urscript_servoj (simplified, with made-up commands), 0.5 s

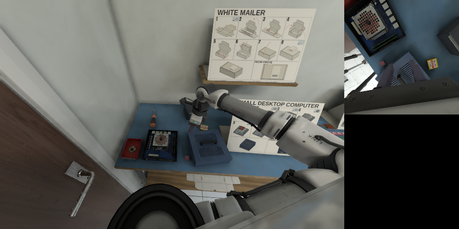R joints 100 105 -89 121 -72 76 -34, 585 -229 147, 9 11 -99, 80 -59 1, 44. Torso joints 676. Base. Head -16 45. Camera 248 -23 620, 68 -20 -71, -28 -96 0
servoj([1.7381, 1.8302, -1.5454, 2.1106, -1.2642, 1.3329, -0.5862])
rq_move(153)
set_torso([0.676])
set_base([0.000, 0.000, 0.0000])
set_head([-0.2868, 0.7849])

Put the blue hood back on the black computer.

servoj([1.9045, 1.8295, -1.5191, 2.1077, -1.3281, 1.4878, -1.2000])
rq_move(160)
set_head([-0.2855, 0.7848])
